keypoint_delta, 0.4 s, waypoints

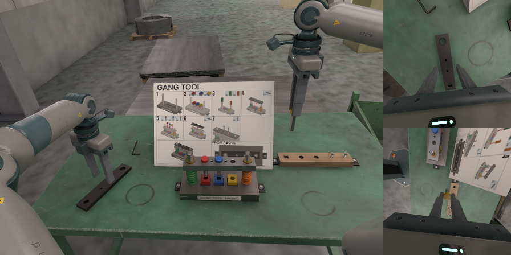R 274 380 655, 0 100 0, 9 0 100, 23. L -334 573 626, 0 100 0, 87 0 -49, 57. Base. Camera 1485, -4 54 84, 100 7 0

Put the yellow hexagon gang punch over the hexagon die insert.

R338498445502499523498499477 L499500500 B500500500
